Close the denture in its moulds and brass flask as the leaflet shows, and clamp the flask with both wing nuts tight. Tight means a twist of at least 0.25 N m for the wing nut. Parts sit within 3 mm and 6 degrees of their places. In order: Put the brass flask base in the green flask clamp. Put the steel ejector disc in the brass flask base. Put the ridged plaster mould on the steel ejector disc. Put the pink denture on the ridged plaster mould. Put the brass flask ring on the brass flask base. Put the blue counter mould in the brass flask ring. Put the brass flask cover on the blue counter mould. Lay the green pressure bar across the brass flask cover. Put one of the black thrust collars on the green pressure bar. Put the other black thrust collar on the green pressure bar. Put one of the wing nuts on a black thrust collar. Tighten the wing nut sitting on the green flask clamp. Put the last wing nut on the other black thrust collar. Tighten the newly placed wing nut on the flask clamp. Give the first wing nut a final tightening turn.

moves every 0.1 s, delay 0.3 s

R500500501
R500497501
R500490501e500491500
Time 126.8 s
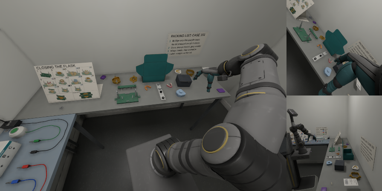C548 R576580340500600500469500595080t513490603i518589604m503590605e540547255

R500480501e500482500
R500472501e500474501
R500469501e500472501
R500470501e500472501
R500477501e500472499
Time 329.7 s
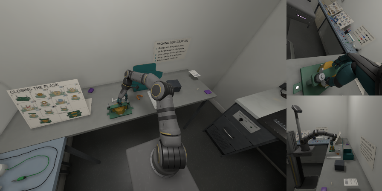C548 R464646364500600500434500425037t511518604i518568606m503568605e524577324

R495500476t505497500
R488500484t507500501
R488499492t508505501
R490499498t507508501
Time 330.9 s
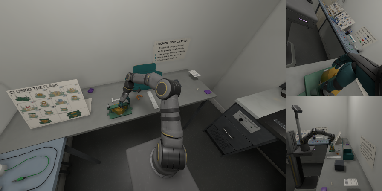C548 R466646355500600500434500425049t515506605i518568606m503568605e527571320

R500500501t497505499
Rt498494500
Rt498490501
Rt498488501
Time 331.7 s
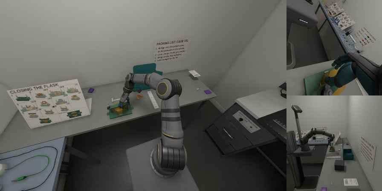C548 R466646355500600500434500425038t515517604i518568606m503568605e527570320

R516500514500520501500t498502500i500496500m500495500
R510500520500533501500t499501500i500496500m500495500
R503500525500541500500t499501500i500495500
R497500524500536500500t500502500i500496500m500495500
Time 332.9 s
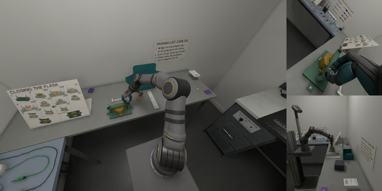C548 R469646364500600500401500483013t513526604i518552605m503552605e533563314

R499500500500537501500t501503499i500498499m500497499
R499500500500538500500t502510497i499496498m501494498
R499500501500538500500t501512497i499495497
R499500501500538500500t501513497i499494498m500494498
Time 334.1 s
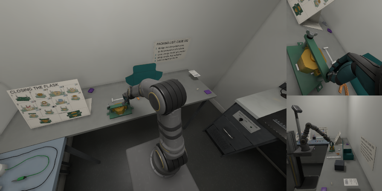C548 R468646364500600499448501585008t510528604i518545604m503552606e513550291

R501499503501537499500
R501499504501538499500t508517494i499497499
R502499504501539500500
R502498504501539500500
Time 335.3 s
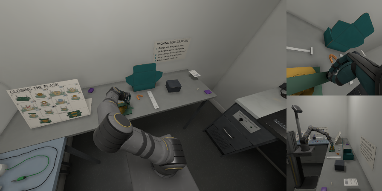C548 R468646366500600500560500580008t507527604i518543603m504553606e477569274

R503499501499511500500
R503499501499511500500
R503499501499510500500
R503499501499509500500
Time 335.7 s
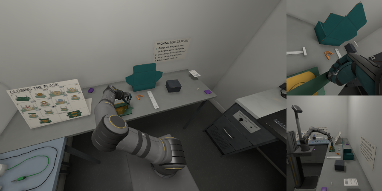C548 R468646366500600500572500569008t508527604i517544604m504553606e475572276

R503499501499508500500
R503499501500508500500
R503499501500508500500
R503499500499508500500
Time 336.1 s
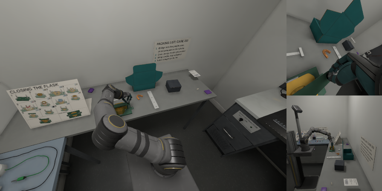C548 R468646366501600500578500562008t507527604i517544604m504553606e474574277

R503499500499507500500
R503500501499507500500
R503499500499507500500
R503499500499508501500
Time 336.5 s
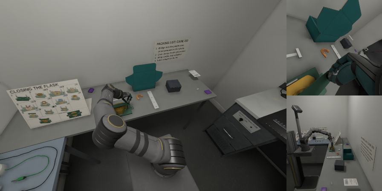C548 R468646366501600500582499557008t507527604i517544604m504553606e473576278

R503499500499508501500
R503499500499508500500
R503499500499510500500
R503500501499513500500t515519493i500500499m499488494
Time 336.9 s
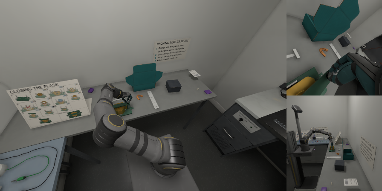C548 R468646366500600500586500551008t507527604i517544604m504553606e473577279

R503499500499515500500
R503499500499513500500
R503499500499511500500i500500501m500489495
R503499500500509500500
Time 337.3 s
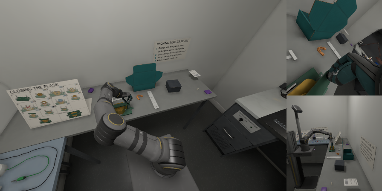C548 R469646366500600500591500541008t507527604i517544603m503553606e472579282

R501499500500500500500
R501499500500497500500
hold
hold
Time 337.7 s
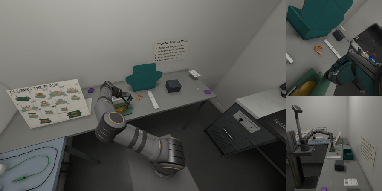C548 R469646366501600500594499533009t507527604i517544604m503553606e471581283

hold
Rt511516494i500499499m500490495
Rt505507499m500496499
Rt500499500i500501500m500501500
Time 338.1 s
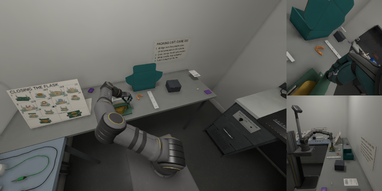C548 R469646366501600500593499537008t508528604i517544604m503553606e471580283

Rt500499500m500501500
Rt501498500i500503501m500502500
Rt501498500i500503501m500502500
Rt502496500i500507501m500505500
Rt504492500i500514501m500508499
Rt506492500i500515500
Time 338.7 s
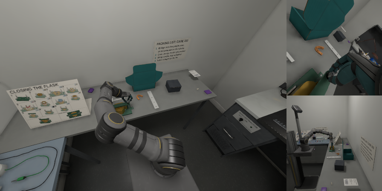C548 R469646366501600500593499536013t506525604i518546604m504555606e471580283

Rt504496500i500508500m500502499
Rt502500501m500498500
Rt501502501
R501499500m500498500
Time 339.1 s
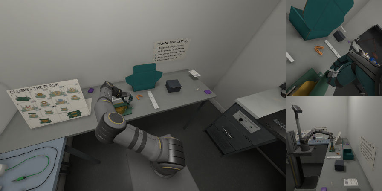C548 R469646366501600500593499536031t511518604i518560605m504563605e471580283

R501488500t501501500
R501474501500499500500
R497457503500492500500
R491445505500482500500
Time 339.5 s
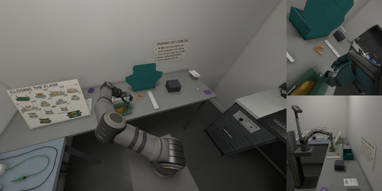C548 R469646366501600500593499536029t512518605i518560605m504560605e472580283

R485446507500471500500
R481455509500464500500
R479466510499459500500
R478474510499457500500
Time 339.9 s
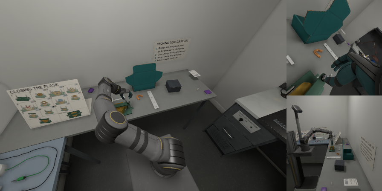C548 R467633367501600500589499546028t513519605i518560605m504560605e475573280

R478479510500457500500
R478482509500457500500
R478483508500457501500
R479484507500457501500
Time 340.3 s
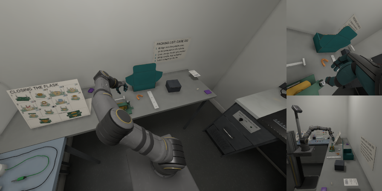C548 R460622370501600500560500580028t513519605i518560605m504560605e481565278

R480485504500457501500
R480486502500457501500
R481487498500457501500
R481488496500457501500
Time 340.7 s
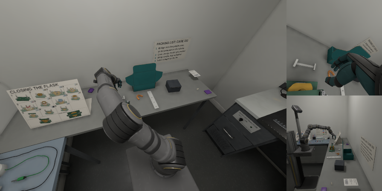C548 R453616373501600500517500599028t513519605i518560605m504560605e490558279

R483490492500457500500
R483491489500457500500
R484493486500457500500
R485495483500457501500
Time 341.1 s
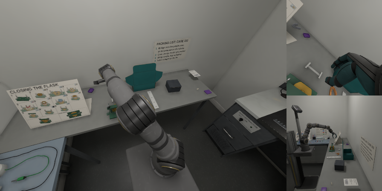C548 R446613372501600500470501595028t513519605i518560605m504560605e498553283

R486498479500457501500
R486502476499456501500
R486509474499456500500e502504512
R486518474499456500500
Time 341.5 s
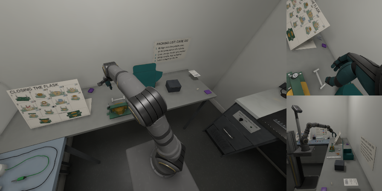C548 R441611367501600501430500571028t513519605i518560605m504560605e504551287

R487536475499459500500
R489553478499463501500
R493564483499472501500
R495564489500482501500
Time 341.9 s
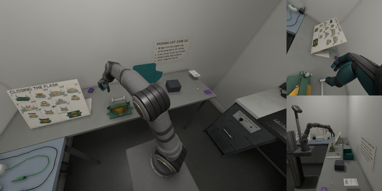C548 R436614359501600501405501530028t513519605i518560605m504560605e505553291

R498555494500491500500
R500543498500496500500
R501533499
R501526501
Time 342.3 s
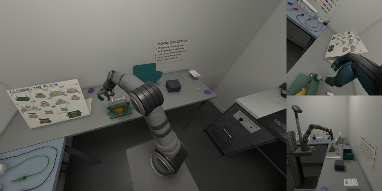C548 R433633354500600500400500500028t513519605i518560605m504560605e501558298

R501518500
hold
hold
hold
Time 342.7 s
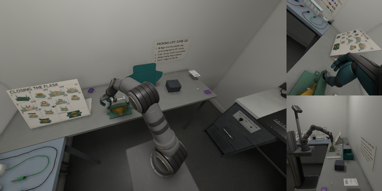C548 R433644353501600500400501498028t513519605i518560605m504560605e500561301

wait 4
R501499501
hold
hold
Rt500505500i500497501m500495500
hold
Rt500505500i500496500m500495500
